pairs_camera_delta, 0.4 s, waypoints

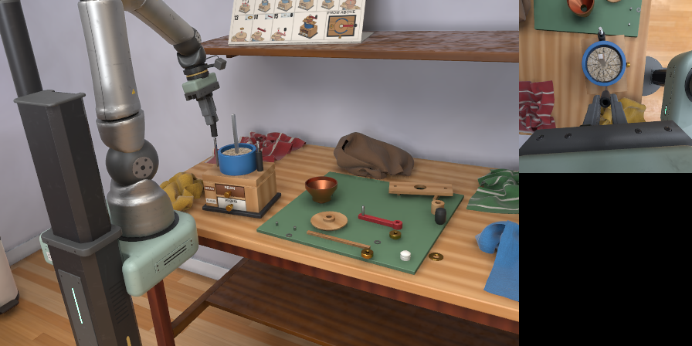R -135 -152 1393, 27 92 30, -42 39 -82, 17. Base. Camera 649, -8 -92 -39

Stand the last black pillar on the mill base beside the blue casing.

position x=+3 y=+30 z=+13 rotation rx=-0.5 ry=-0.3 rz=-0.1 grip=-17 | base forward=+0 left=+0 turn_left=+0.0
